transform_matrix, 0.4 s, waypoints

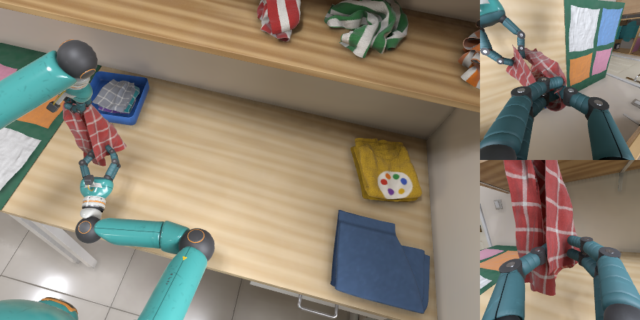R 589 90 984, 95 28 16, 28 -96 -1, 21, tips 0 -19 145, 12 19 147, -12 18 147. L 605 127 1175, 16 50 -85, 12 84 52, 0, tips 0 0 140, 12 -4 144, -12 -5 145. Base. Camera 141 -401 1842, 53 8 -84, 25 -97 6
right matrix: -0.148 0.279 0.949 0.589 -0.048 -0.960 0.275 0.090 0.988 -0.005 0.156 0.984; gripper: 0.021; thumb: 0.000 -0.019 0.145; index: 0.012 0.019 0.147; middle: -0.012 0.018 0.147
left matrix: -0.980 0.124 0.158 0.605 0.188 0.843 0.505 0.127 -0.070 0.524 -0.849 1.175; gripper: 0.000; thumb: 0.000 0.000 0.140; index: 0.012 -0.004 0.144; middle: -0.012 -0.005 0.145
base: 0.000 0.000 0.000

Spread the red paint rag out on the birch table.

right matrix: -0.148 0.280 0.949 0.588 -0.048 -0.960 0.276 0.094 0.988 -0.005 0.156 0.984; gripper: 0.000; thumb: 0.000 -0.004 0.140; index: 0.012 0.007 0.143; middle: -0.012 0.006 0.143
left matrix: -0.980 0.123 0.158 0.605 0.187 0.843 0.505 0.127 -0.071 0.524 -0.849 1.175; thumb: 0.000 -0.016 0.129; index: 0.012 0.014 0.135; middle: -0.012 0.014 0.134
